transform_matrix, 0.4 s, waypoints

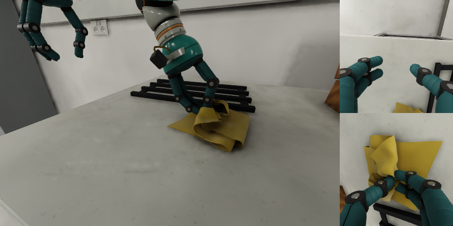R 473 95 39, -6 -50 -87, 9 86 -50, 0, tips 0 -11 146, 12 4 147, -12 4 146. L 404 404 146, 1 0 -100, 100 1 1, 44, tips 0 31 146, 12 -30 147, -12 -30 146. Base. Head 25 26. Camera 188 39 160, 81 38 -44, 42 -91 0
right matrix: -0.994 0.094 -0.059 0.473 0.111 0.862 -0.495 0.095 0.004 -0.499 -0.867 0.039; gripper: 0.000; thumb: 0.000 -0.011 0.146; index: 0.012 0.004 0.147; middle: -0.012 0.004 0.146
left matrix: -0.005 1.000 0.010 0.404 1.000 0.005 0.004 0.404 0.004 0.010 -1.000 0.146; gripper: 0.044; thumb: 0.000 0.031 0.146; index: 0.012 -0.030 0.147; middle: -0.012 -0.030 0.146
base: 0.000 0.000 0.000
head: 0.436 0.454

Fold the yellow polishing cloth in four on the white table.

right matrix: -0.994 0.094 -0.059 0.473 0.111 0.861 -0.496 0.095 0.004 -0.499 -0.866 0.039; gripper: 0.016; thumb: 0.000 -0.018 0.146; index: 0.012 0.017 0.147; middle: -0.012 0.017 0.147
head: 0.435 0.452
